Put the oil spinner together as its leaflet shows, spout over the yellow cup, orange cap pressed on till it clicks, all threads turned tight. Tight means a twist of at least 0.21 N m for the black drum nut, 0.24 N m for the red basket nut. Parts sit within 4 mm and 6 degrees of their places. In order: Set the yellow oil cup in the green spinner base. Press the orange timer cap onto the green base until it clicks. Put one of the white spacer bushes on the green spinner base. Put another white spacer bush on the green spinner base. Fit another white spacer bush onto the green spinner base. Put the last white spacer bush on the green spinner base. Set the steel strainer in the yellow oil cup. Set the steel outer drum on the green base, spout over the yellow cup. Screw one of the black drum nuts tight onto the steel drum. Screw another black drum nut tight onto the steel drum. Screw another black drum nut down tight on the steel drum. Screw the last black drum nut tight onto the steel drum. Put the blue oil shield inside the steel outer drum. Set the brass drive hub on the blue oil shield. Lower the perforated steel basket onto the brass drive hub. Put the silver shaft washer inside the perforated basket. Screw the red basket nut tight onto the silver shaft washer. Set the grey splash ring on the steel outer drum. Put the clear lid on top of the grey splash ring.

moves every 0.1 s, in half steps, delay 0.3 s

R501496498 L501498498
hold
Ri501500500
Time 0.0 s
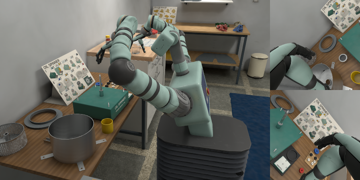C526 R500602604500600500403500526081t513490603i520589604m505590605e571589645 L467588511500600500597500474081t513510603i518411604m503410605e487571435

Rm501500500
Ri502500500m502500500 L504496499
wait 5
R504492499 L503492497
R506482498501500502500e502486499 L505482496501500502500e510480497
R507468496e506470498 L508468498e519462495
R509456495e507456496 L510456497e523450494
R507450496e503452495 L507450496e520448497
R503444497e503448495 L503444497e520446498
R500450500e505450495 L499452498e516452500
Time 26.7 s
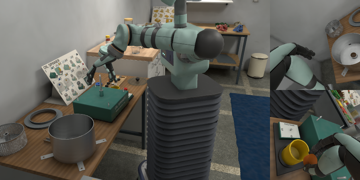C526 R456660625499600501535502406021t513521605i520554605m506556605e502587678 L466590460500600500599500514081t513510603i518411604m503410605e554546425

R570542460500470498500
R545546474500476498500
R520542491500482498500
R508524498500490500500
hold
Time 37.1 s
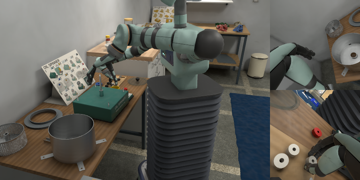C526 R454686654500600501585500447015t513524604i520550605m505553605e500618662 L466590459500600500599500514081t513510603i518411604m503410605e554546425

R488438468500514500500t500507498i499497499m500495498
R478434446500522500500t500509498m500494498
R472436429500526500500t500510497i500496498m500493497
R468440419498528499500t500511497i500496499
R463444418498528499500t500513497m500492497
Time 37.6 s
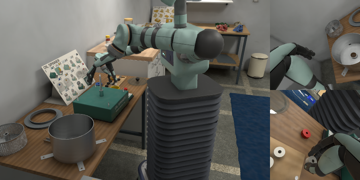C526 R452675649500600501581501441014t513525604i519550605m505553605e500613666 L466590460500600500599500514081t513510603i518411604m503410605e554546425

R460446421498528500500t500513496i499496499e469498477
R456448422498528500500
R454450423498528500500i499495498m500491496
R451452428500526500500
R452458432500524500500
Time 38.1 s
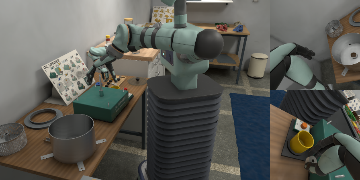C526 R441660627500600500563500423013t513526604i520549605m505553605e494609664 L466590459500600500599500514081t513510603i518411604m503410605e554546425

R467480449499516502500
R483504471
R493506489t500511497i499497499m499492497
Rt500509498i499498500m499493497
hold
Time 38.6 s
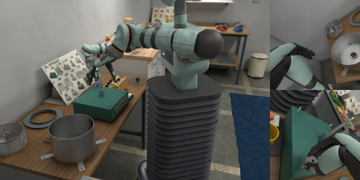C526 R430652610500600501547500412013t513525604i520549604m506552605e484608655 L466590459500600500599500514081t513510603i518411604m503410605e554546425

R502496500
R502498500
R502504500498500500500
R504508499498500499500
R504510499
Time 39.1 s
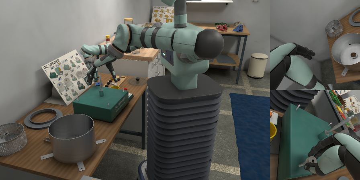C526 R429653609500600500547500412013t513525604i520549605m505552605e483608654 L466590459500600500599500514081t513510603i518411604m503410605e554546425

R502510500
R502510500
R502510501
R502506501
Rt501511497i500497499
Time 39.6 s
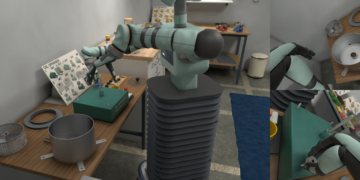C526 R429656609501600499547499412013t513525604i520549605m505552605e483610653 L466590459500600500599500514081t513510603i518411604m503410605e554546425

Rt501512496m500493497
Rt501514496i499496498m500492497
Rt501516495i499495498m499491496
Rt501520493i499493497m499488495
Rt501521492
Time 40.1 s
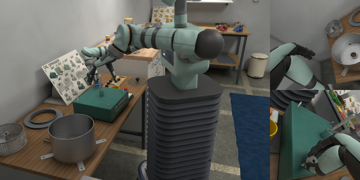C526 R429657609500600499547499412013t513525604i520549605m505552605e483610652 L466590459500600500599500514081t513510603i518411604m503410605e554546425

R503500503i499492497
R504498501
R504498499
R502496500
R500496500t501516494i498497499
R500496500t501514496i498498500m500488495
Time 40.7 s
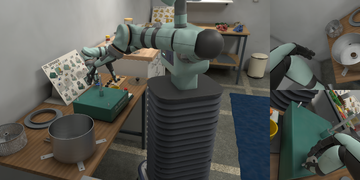C526 R429656609500600499547499412011t513526604i520547604m505552605e484610652 L466590459500600500599500514081t513510603i518411604m503410605e554546425

R500494500t501513496m500489495
R500496500i499497499
Rt500513496
R502500500
R502502501
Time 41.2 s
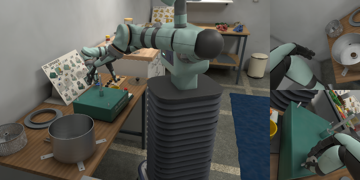C526 R429656609501600499547499412011t513526604i520547605m505553605e483610652 L466590459500600500599500514081t513510603i518411604m503410605e554546425

R502502501
Rt501516495i499496499m500488495
Rt501518494i499495498m499487494
R503498505t501520493i499494498m499486494
hold
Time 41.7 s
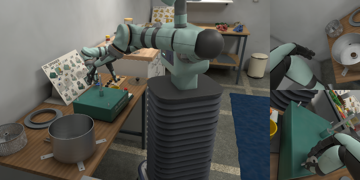C526 R429656609500600499547499412011t513526604i520547604m505552605e483610652 L466590459500600500599500514081t513510603i518411604m503410605e554546425

R503498503
R504496501m500486493
hold
R504498501t500513496i499498499m501488495
R504500501m501489495
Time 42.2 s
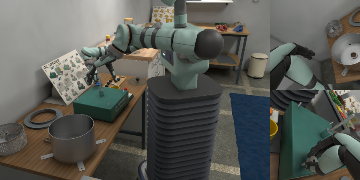C526 R429656609500600499547499412010t513527604i520546604m504553605e483610652 L466590459500600500599500514081t513510603i518411604m503410605e554546425

R502502501
Rt500514495
R502502500t500516494i499496498m500487494
R502500500t500518493i499495497m500486493
R502498500t500520493i499495498
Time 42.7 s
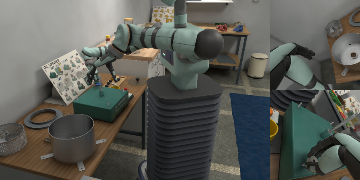C526 R429656609500600499547499412011t513526604i520547604m504553605e484610653 L466590459500600500599500514081t513510603i518411604m503410605e554546425

R504498499
R503496497
R503494495
R503496495t500516494i499497499m500487494
R501500498t499512496i499498499m500489495
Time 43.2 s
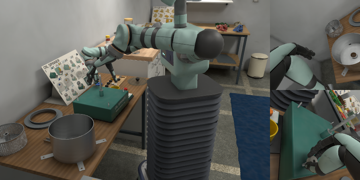C526 R429656609500600499547499412010t513526604i520546604m504552605e484610653 L466590459500600500599500514081t513510603i518411604m503410605e554546425

R502502500
R502502501t499513496
Rt499515495i499497499m501488495
R501500504t500517494i499496499m501487494
R499498502t500520492i499495498m500486493
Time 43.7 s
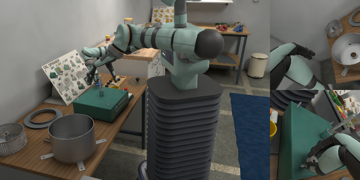C526 R430656608500600499547499412011t513526604i520547604m504552605e484610652 L466590459500600500599500514081t513510603i518411604m503410605e554546425

Rt500519493
R500496502
R498494500m500485493
R498496500t499516495i499497499m501487494
R500498500t499512496i499499500m501488495
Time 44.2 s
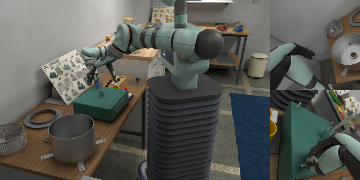C526 R429656608500600499547499412010t513527604i520547604m505553605e483610652 L466590459500600500599500515081t513510603i518411604m503410605e554546425

R502500500
hold
R502502501t500514495i499497499
R504502499t500517495i499496499m499487494
Rt501519493i499495498m499486493
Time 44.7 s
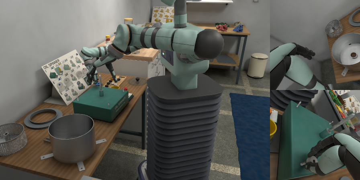C526 R429656609501600499547499412011t512526604i520547604m506553605e483610652 L466590459500600500599500514081t513510603i518411604m503410605e554546425

R500498500t501520493m499485493
R499496502
R501498504
R502496501t501514496i499500500m498488495
R501494504t502515495m498487494
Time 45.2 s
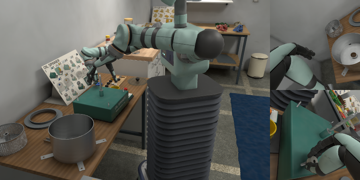C526 R429656608500600499547499412010t512526604i520546604m506553605e483610652 L466590459500600500599500514081t513510603i518411604m503410605e554546425

R501496504t502514496
R502500501m500488494
R502502500t500513496i500498499
R502502500
Rt500516495i500497499m500488495
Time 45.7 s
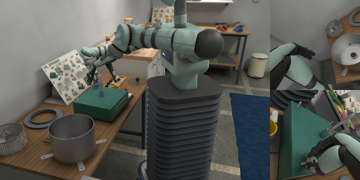C526 R429656609501600499547499412011t512526604i519547604m505553605e483610652 L466590459500600500599500514081t513510603i518411604m503410605e554546425

R502500500t500518493i499497499m499487494
R502498501t501520492i499496498m499486493
R503498503
R503496503m500485493
R505494503t500517494i499497499m500486493
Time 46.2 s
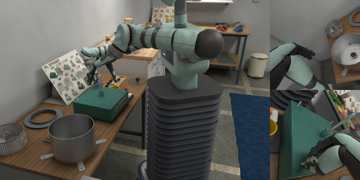C526 R429656609500600499547499412011t513526604i520546604m505552605e483610652 L466590459500600500599500514081t513510603i518411604m503410605e554546425

R505496503t499512496i499499500m501488494
R504500501
Rt498512496
R502500500m500488495
R502502500
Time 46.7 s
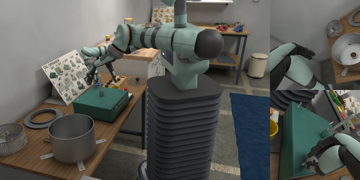C526 R429656610500600499547499412010t513527604i520547604m504552605e483610653 L466590459500600500599500514081t513510603i518411604m503410605e554546425

R500502500t499515495i500498499
Rt500518494i500497499m499488494
R502498501t500520493i499496499m498486494
Rt501521493i499496499
R502498501m499486493
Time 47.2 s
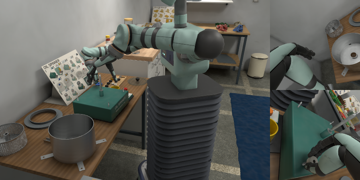C526 R429657609500600499547499412012t512525604i519547604m506552605e483610652 L466590459500600500599500514081t513510603i518411604m503410605e554546425

R502500501m500485493
hold
R502502501
R504502501
R506498500
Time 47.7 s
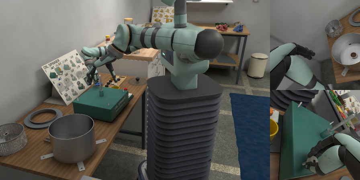C526 R429656610500600499547499412010t512526604i520547604m505553605e483610652 L466590459500600500599500514081t513510603i518411604m503410605e554546425

R506498500
hold
R504494499t500513496i500499500m500488495
R504496499
R502500500
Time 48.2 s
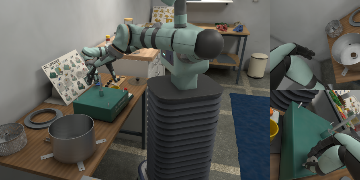C526 R430656609500600499547499412010t512526604i520547604m505552605e484610653 L466590459500600500599500514081t513510603i518411604m503410605e554546425

Ri499498499
R502500500
R502502500t500516495i499497499m499487494
Rt500514495i499499499m499488494
R502500500
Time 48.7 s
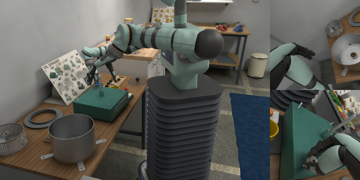C526 R430657609500600499547499412011t512526604i520547605m506553605e484610653 L466590459500600500599500514081t513510603i518411604m503410605e554546425

R502500501
R502500501
R502500500
R502502500498500500500
hold
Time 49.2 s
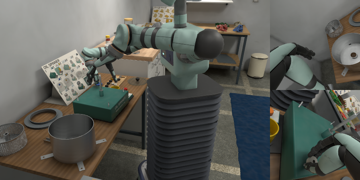C526 R430658609501600499547499412012t512525604i520548604m506552605e484611653 L466590459500600500599500514081t513510603i518411604m503410605e554546425

R502500501
R502500500500500498500
R502500500
R502500500
R502502501
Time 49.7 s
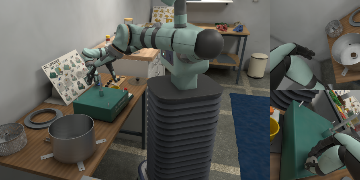C526 R430659609500600498547498412012t512525604i519548604m506552605e484611652 L466590459500600500599500514081t513510603i518411604m503410605e554546425

R502502501
R502502500
R502500500498500499500
R502500500
R500500500
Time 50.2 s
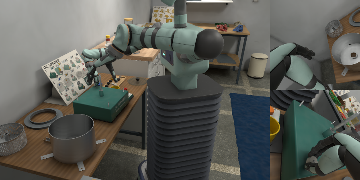C526 R430660610501600498547498412012t512525604i519548604m506552605e484612652 L466590459500600500599500514081t513510603i518411604m503410605e554546425

R502500501
R502502501
R502502500500500498500
R502500500
R502500501
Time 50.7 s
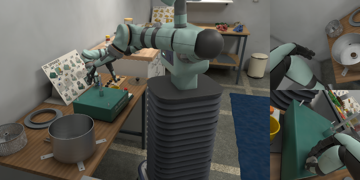C526 R430661609502600497547496412012t512525604i519548604m506552605e484612651 L466590459500600500599500514081t513510603i518411604m503410605e554546425

R502500501
R502500500
R502500500
R502502500498500499500
hold
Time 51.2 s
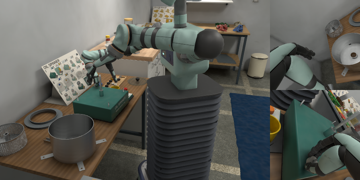C526 R430662610503600497547496412012t512525604i519548604m506552605e484612651 L466590459500600500599500514081t513510603i518411604m503410605e554546425

R502500500
R502502500
Rt501516495i500497500
R502504501t501518494i500496499m499487494
Rt502520493i499495499m498486494
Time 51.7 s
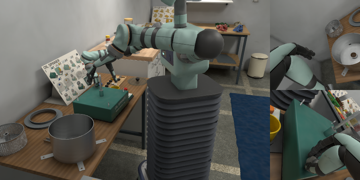C526 R430663609504600496547494412012t512525604i519548604m506552605e483613650 L466590459500600500599500514081t513510603i518411604m503410605e554546425

R502502500502500500500t502521492i499495498m498486493
hold
R502500500502500500500
R502500500502498500500
R502500500502498500500t499519493
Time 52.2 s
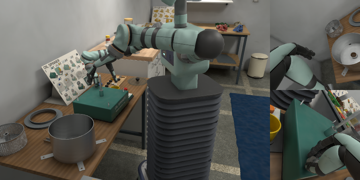C526 R430663609504600497547495412011t513526604i520547605m504552605e483613650 L466590459500600500599500514081t513510603i518411604m503410605e554546425

hold
R502496500
hold
Rt497519493
hold
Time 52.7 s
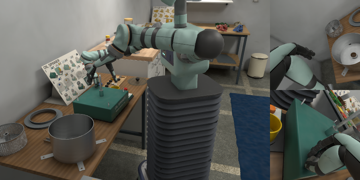C526 R430663610504600499548497412009t515527604i520547604m503551604e483612649 L466590459500600500599500514081t513510603i518411604m503410605e554546425

hold
R502498500t498514495i499497499m501489495
Rt499505499i500499500m501496499
Rt500499500i500501500m500501500
Rt500499500i500501500m500501500
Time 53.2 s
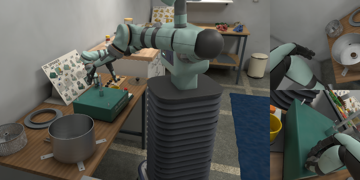C526 R430663610504600498548497412010t514527604i520547604m503552604e483612649 L466590459500600500599500514081t513510603i518411604m503410605e554546425

Rt500499500i500502500m499501500
Rt500498500i500503500m500502500
Rt500494500i500508500m500506500
Rt499492500i500512500m501507500
Rt498491500i500509500m502504500
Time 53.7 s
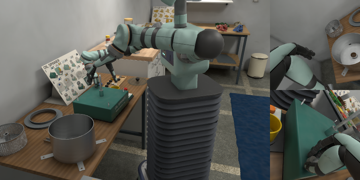C526 R430663609504600499548497412013t515525604i520548605m503554605e483612649 L466590459500600500599500514081t513510603i518411604m503410605e554546425

Rt498493501i500504501
Rt498494501
Rm501500500
Rt498497500
Rt498498500
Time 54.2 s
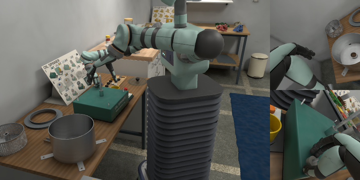C526 R430663609504600499548497412030t514517604i520560605m504560605e483612649 L466590459500600500599500514081t513510603i518411604m503410605e554546425

Rt498499500
R500496502
R503478503t498500500
R509460510498504500500t500502500i500501500m500501500
R525458533500516502500
R541468556500526502500t501502500
R551486574500530500500
R555502581500532500500t501501500
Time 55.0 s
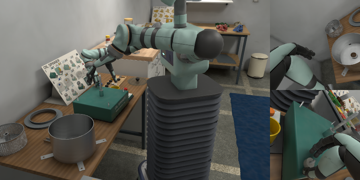C526 R430659610504600498547497412032t511516604i520560606m505560605e484611652 L466590459500600500599500514081t513510603i518411604m503410605e554546425

R553512582500532500500
R549520583500532500500
R544524586500532500500
R542526586500532502500
R538528585502534501500e569504520
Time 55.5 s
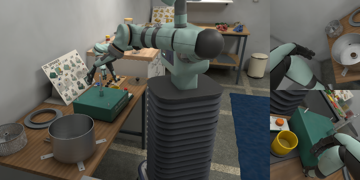C526 R443656630502600498520498402031t512517604i520561606m505561605e504607672 L466590460500600500599500514081t513510603i518411604m503410605e554546425

R535532584502534500500
R532536581502532500500
R528540573502528501500
R520542547502520501500
R509538520502512500500
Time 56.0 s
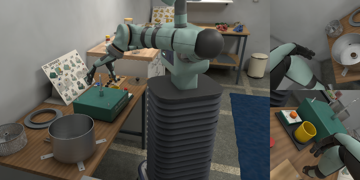C526 R453664651500600498491498400031t512518604i520561606m505561605e524607679 L466590459500600500599500514081t513510603i518411604m503410605e554546425

R503520505
R502504500
hold
hold
R501512496502502500500
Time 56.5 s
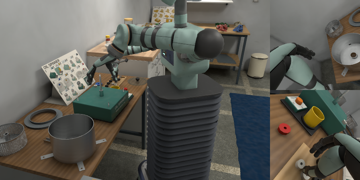C526 R458675665500600499471499404030t512518604i520561606m505561605e530611679 L466590460500600500599500514081t513510603i518411604m503410605e554546425

R499530494
R499532496
R501528498t500503500i500496500m500497500
R501524498t500505500i500494500m500495500
R502522500i500494500
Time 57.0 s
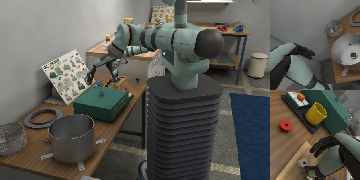C526 R457680665501600500470500404030t512518604i520561606m505561605e529613677 L466590460500600500599500514081t513510603i518411604m503410605e554546425

R502512500t500504500i500494500m500495500
Rt500504500i500494500m500495500
Rt500504500i500494500m500495500
Rt500499500i500499500m500495500
R502498500t501503499i499497499m500499499
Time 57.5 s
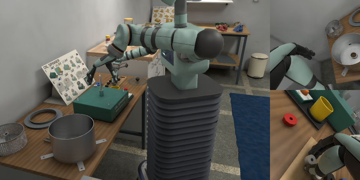C526 R457686664501600500471500404019t513523604i520553606m505555605e528617675 L466590460500600500599500514081t513510603i518411604m503410605e554546425

Rt501507498i499496498m500499498
Rt501507499i499497499m500500499
Rm500498500
R501482498t500509498i500496499m500496499
R501460496t501513496i499493498m500493498
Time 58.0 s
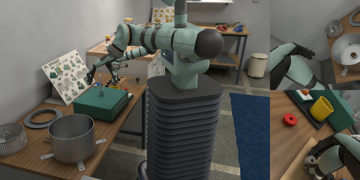C526 R457686664500600500470500404016t513523604i520550605m505552605e528617674 L466590459500600500599500514081t513510603i518411604m503410605e554546425

R495440481t501514496m499493497
R487426456t501515496i499493498m499492497
R477426434
R473438418
R470450411t501514495
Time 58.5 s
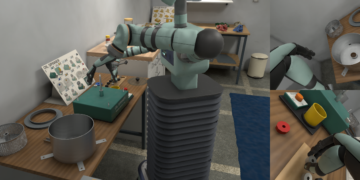C526 R457678662500600500470500404013t513525604i520549605m505553605e529613677 L466590460500600500599500514081t513510603i518411604m503410605e554546425

R468456405
R467462401
R467466401
R467470399
R465472400t500513496i498494498m500491496
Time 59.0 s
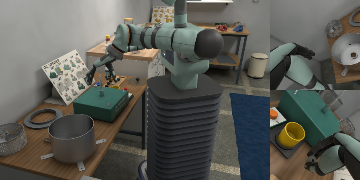C526 R448662637501600501471501404012t513526604i521549605m505553605e523608679 L466590459500600500599500515081t513510603i518411604m503410605e554546425

R463474400
R457474401e430520449
R454472404e428518442
R450474405e426512436
R448474406e427508430
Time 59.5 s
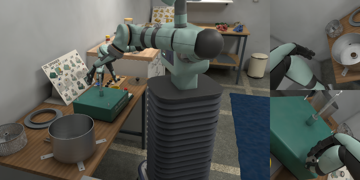C526 R438655610501600501470501404011t513526604i520547605m505553605e506610671 L466590459500600500599500514081t513510603i518411604m503410605e554546425

R448476408
R448478408
R448482406
R450488407
R451498411i499497499m500490496
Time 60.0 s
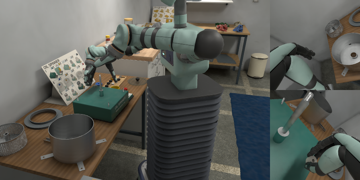C526 R423649584501600500471501404011t513526604i520547605m505553605e486613653 L466590459500600500599500514081t513510603i518411604m503410605e554546425

R462512429
R480528460501498504500
R492526483
hold
R500500502
